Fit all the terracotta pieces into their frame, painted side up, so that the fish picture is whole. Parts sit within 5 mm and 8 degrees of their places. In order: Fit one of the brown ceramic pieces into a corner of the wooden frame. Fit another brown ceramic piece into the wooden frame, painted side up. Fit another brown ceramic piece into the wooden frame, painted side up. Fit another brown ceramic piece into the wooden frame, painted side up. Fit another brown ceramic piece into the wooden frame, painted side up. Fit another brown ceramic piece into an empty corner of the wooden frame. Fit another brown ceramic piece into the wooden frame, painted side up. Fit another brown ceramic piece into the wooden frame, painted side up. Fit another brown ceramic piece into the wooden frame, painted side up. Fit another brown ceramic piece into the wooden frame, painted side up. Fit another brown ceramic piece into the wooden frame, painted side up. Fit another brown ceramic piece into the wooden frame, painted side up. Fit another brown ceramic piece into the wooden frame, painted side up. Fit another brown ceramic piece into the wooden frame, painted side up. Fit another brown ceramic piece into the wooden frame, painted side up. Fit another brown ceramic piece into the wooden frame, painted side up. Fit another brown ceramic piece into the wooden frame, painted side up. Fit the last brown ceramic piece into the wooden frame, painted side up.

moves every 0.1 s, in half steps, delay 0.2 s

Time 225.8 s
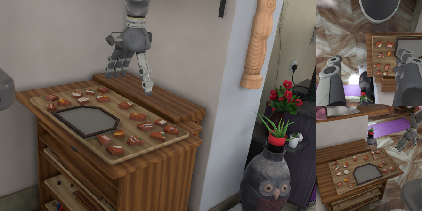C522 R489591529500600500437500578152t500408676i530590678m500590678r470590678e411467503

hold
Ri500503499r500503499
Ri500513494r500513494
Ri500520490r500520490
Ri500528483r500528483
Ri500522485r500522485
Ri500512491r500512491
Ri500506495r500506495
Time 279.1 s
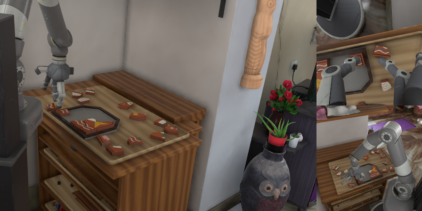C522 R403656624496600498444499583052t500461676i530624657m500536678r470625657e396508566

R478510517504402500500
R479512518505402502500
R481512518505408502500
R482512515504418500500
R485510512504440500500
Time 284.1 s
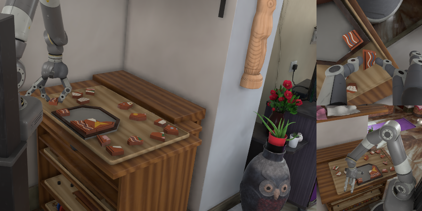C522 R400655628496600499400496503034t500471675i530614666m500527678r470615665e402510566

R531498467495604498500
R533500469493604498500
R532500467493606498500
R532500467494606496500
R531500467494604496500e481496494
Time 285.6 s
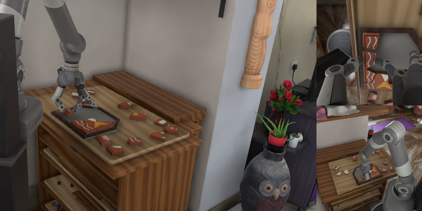C522 R421657606496600496577506564033t500471675i530614666m500527678r470613667e394506562

hold
hold
hold
R500512500
R500524500497500499500
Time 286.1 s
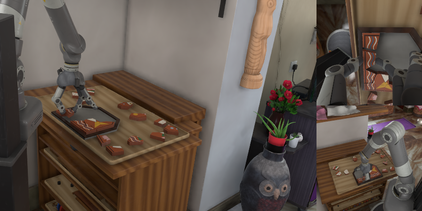C522 R421657606496600496577506564033t500471675i530614666m500527678r470613667e394506562

R498522501
R498514501
R497506499
R496504501
R496502501
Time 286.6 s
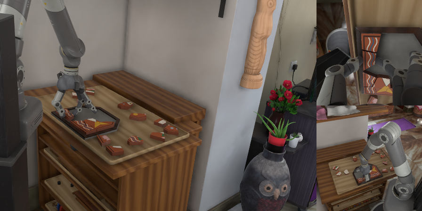C522 R421662606497600494577506564033t500471675i530614666m500527678r470613667e394509567

hold
hold
hold
R500498500t500501500m500498500r500503498
Rt500501500m500499500r500501500
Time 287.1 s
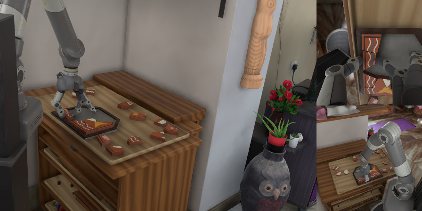C522 R420662606497600495577506564033t500471675i530614666m500527678r470613667e394509567

R500498500t500498500m500501500
R500496500t500497500m500503500
R500486500t500496500m500504500
R504476500500504500500t500489500i500505496m500511500r500505496
R522472507500516500500t500487500i500508494m500513500r500508494
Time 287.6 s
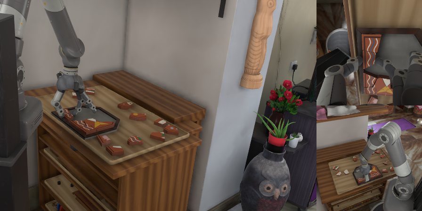C522 R420661606497600495577506564038t500469676i530614666m500529678r470613667e394509566

R545474513499532498500t500489500i500508493r500509493
R579486522499556496500i500506495r500507494
R604496528498576494500
R621500532498588494500i500503498r500502498
R626500535500592494500r500504496
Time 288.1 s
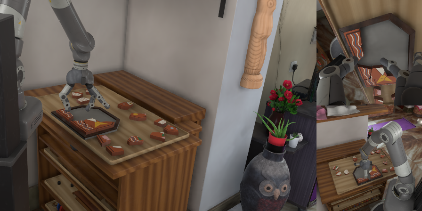C522 R433656610497600495594504535063t500456676i530623659m500542678r470622659e395508565

R626502535499592492500
R626502535499592492500i500501499
R626506535500590494500i500502498
R628510534502590493500r500503497
R619514533501586491500
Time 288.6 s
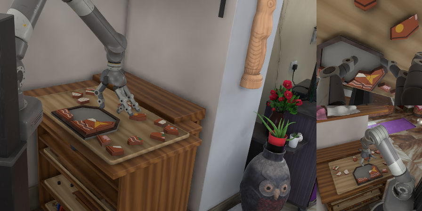C522 R468656619498600495586499449064t500455676i530623659m500543678r470622660e403521583

R605516530502576493500i500503497
R575514519502554495500
R547512511502532495500r500503497
R517508506501514497500
R503502503501504497500
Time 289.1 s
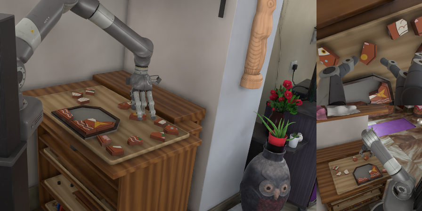C522 R495660627500600496535496406064t500455676i530623659m500543678r470621661e415540597

Rr500503497
R499500498
Rr500503497
Rr500506495
Rt500504500i500502498m500496500
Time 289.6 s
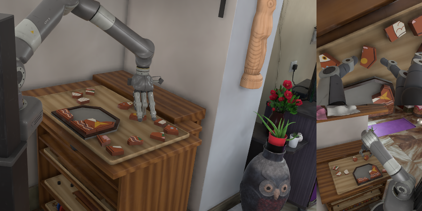C522 R497661627501600496531496405064t500455676i530623659m500543678r470618662e416542598

R500510500t500505500m500495500
R500522500m500495500r500503497
R500522500t500505500m500495500
R500514500t500505500m500495500
Rt500505500m500495500
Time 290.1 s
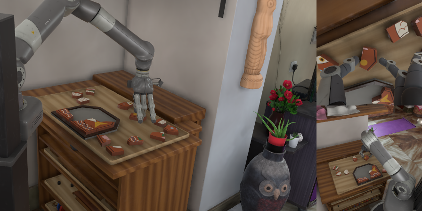C522 R497664627501600496531496405056t500459676i530622660m500538678r470623658e417543599

R500502500t500505500m500495500
Rt500501500m500499500
Rt500503499i500502498m500495499r500502498
Ri500498501r500499501
Rt500504499i500497503m500494499r500497502
R499498498i500497502r500497503
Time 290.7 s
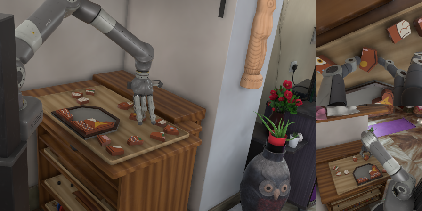C522 R497665627501600496531496405048t500463676i530621660m500534678r470621661e417544599

R499490498i500499501r500497502
R497478499500498500500r500495504
R493464498500488500500i500496503
R485456493500476500500i500498501r500495503
R468464484500452500500r500498501
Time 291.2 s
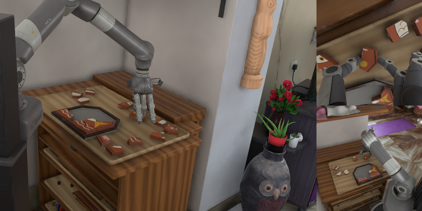C522 R496662627501600496533496406047t500463676i530617664m500534678r470615665e416543599

R453478477500428500500i500499501r500499501
R445490473502412499500i500496503r500496502
R442496470502406499500i500496503r500497502
R441500468499406498500i500500499r500500499
R440500469499404496500i500501499r500499500
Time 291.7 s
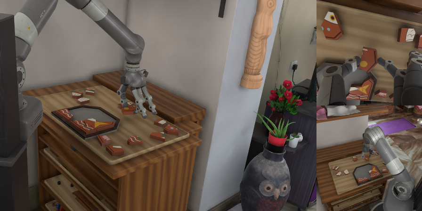C522 R485655621503600499582497442047t500463676i530612667m500534678r470610669e412529589

R440498469496404495500i500499500
R442498470496408495500i500496502
R448502474497420497500
R458504479497434497500
R474504486497458499500
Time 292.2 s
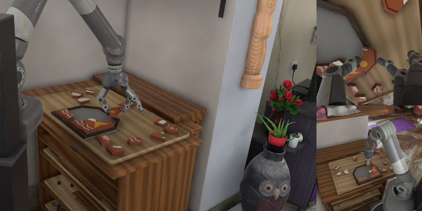C522 R469655613508600502595492529047t500463676i530609669m500534678r470608669e409515573

R487506494498482501500
R497508497
R500508500500500500500
hold
hold
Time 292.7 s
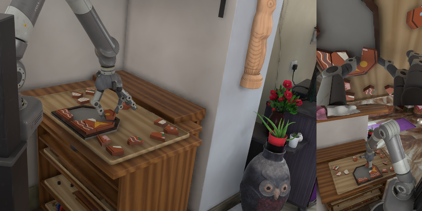C522 R464657611508600503584491553047t500463676i530608669m500534678r470608669e409512569

R500500500
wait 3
R500512500497500499500
R498524501
R500522500
R501512497
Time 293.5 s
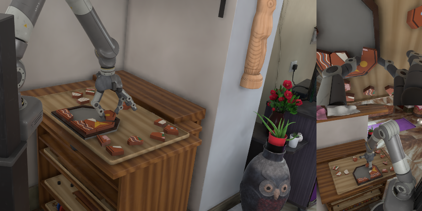C522 R464659611509600503584491553047t500463676i530608669m500534678r470608669e409513570

R503506497
R506504498
hold
hold
hold
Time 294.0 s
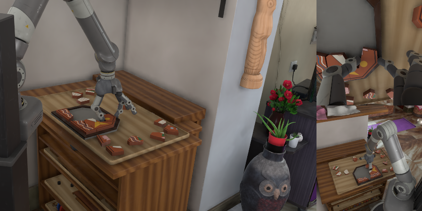C522 R465663611509600502584491553047t500463676i530608669m500534678r470608669e411515573

Rt500503500m500496499
Rt500501500m500499500
R499498498t500499500m500501500
R499496498t500498500m500502500
R500486500t500496500m500503500
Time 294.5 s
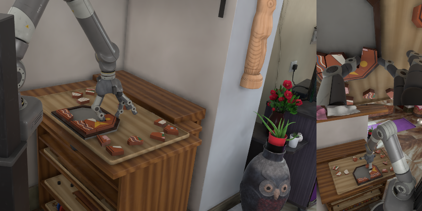C522 R465662610509600502584491553048t500463676i530608669m500534678r470608669e411515572

R504476499500502500500t500494500i500502499m500506500r500502499
R520470491500508500500t500490500i500509494m500510500r500509494
R538472482501514502500i500511492m500509500r500511492
R567484469501526502500i500511492r500512492
R593494457501534504500i500508494r500509493
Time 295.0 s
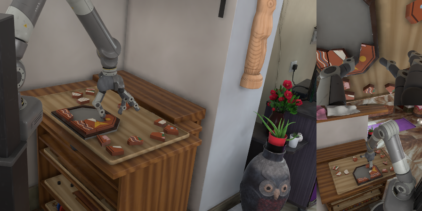C522 R468657609509600502586491550063t500456676i530613666m500542678r470613666e410513570

R603500451501538504500i500506496
R608502447501542504500i500504497
R608504447501542504500r500502499
R609508449501540502500
R602512452501538502500
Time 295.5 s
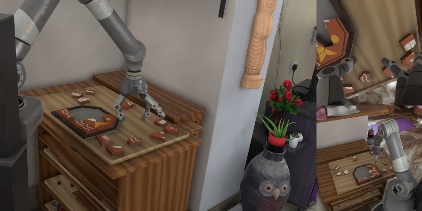C522 R494656596505600500598495517070t500452676i530624657m500546678r470624658e422518570

R590516456501536502500
R567516467500526500500r500502498
R538514482499514498500
R515508494499506498500
hold
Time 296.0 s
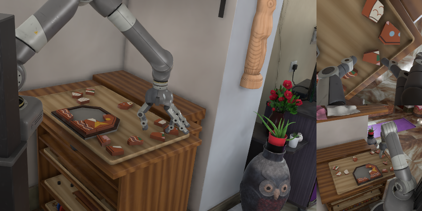C522 R517660585503600499599497486071t500452676i530625657m500546678r470623659e438529572

R502500499
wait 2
R498500501
R498502501t500504500m500496500r500502498
R500510500t500505500m500495500
R500520500t500505500m500495500
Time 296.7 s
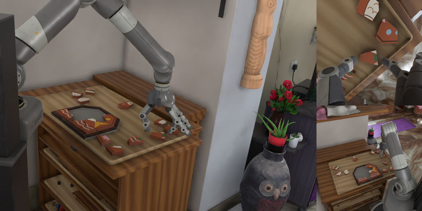C522 R519661585503600499599496485071t500452676i530625657m500546678r470623659e439531572

R500522500t500505500m500495500r500502498
R498516501t500505500m500495500
Rt500505500m500495500
Rt500505500m500495500
R500500500t500505500m500494500
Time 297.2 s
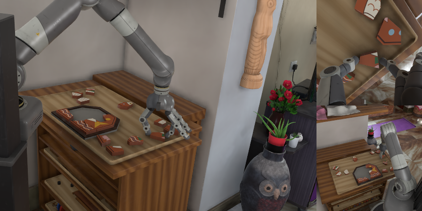C522 R518665585503600499599497485058t500458676i530625657m500539678r470622660e441533573

Rt500502499i500499501m500495499r500502498
Rt500502499i500496503r500499501
Ri500495505r500498502
R500498500i500495504r500497502
R500488500i500493506r500497502
R498476501500498500500
R489464504499488498500t500503500r500495504
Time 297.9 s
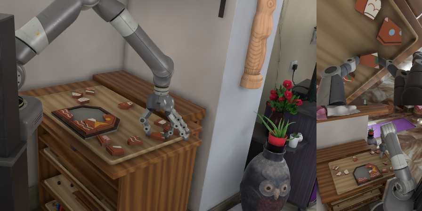C522 R518665585503600499599496485053t500460676i530619662m500536678r470618663e441533573

R473456508497472499500i500500499r500494504
R447460518496446500500
R424474526493422498500
R409488530489406498500r500498501
R403496532487400499500
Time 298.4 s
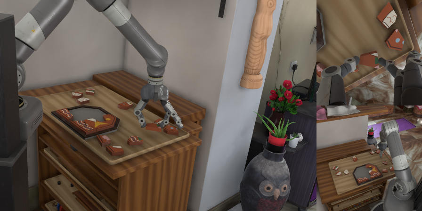C522 R510655587505600498599495516053t500460676i530612668m500536678r470611667e434525570

R399500533485398501500
R401500532485398501500
R402500534484398504500
R401498532484398504500
R401500532482398504500
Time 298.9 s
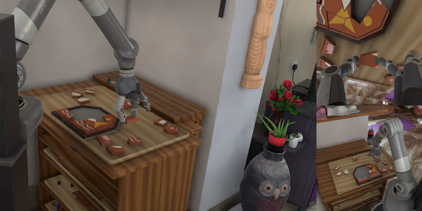C522 R483654596511599493541502591053t500460676i530611668m500536678r470610668e420514565

R403500532482400504500
R415502529483414506500
R432506523487432505500
R456508514491456503500
R479506506496480501500
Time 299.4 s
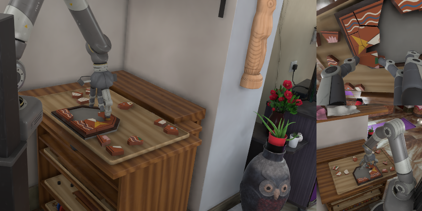C522 R458655605515598489453517587053t500460676i530611668m500537678r470610668e410510563

R494506502499494503500
R500506500
hold
hold
hold
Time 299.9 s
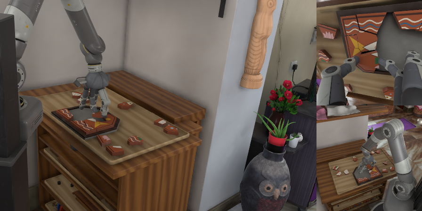C522 R454657606515598489440518578053t500460676i530611668m500537678r470610668e409510564

R500502500501502497500
R500506500
R500514500
R502520499
R501518497
R499512498
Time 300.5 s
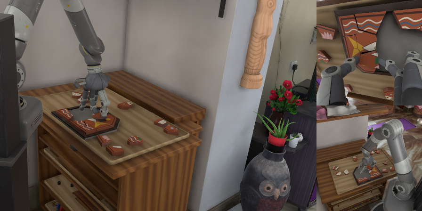C522 R454658606516598489441519579053t500460676i530611668m500537678r470610668e409511565

R501506497
R503504497
R503502497
R501500497499500498500
hold
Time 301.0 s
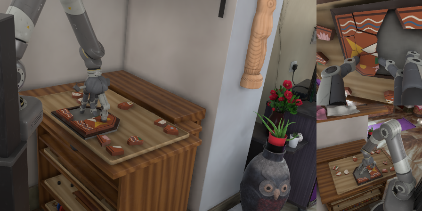C522 R454661605516598489441518579053t500460676i530611668m500537678r470610668e410512567

hold
Ri500503498m500497499
Rt500501500i500502499m500499500
R500498500t500499500i500500501m500501500
R500496500t500497500m500502500
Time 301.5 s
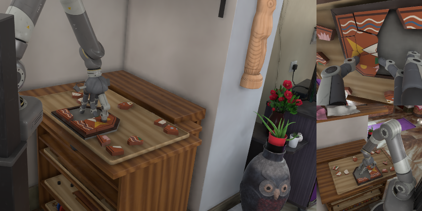C522 R454661605517598489441519579053t500460676i530612668m500537678r470610668e410512567

R500488500t500496500i500499501m500503500
R502478495500504500500t500495500m500505500
R509474479504516500500i500509493m500505500r500507495
R518478457508530499500i500508493r500511492
R531488427513552500500i500509493r500511492
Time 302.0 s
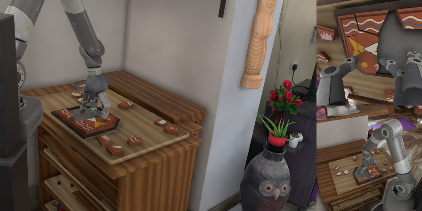C522 R454659605517598489442519580060t500457676i530611669m500540678r470610668e409511565

R541496402515574501500i500508493r500508494
R548500388518584502500i500506495r500505496
R551500383518586502500
R550504381516588503500i500505496r500502498
R549508384514588503500
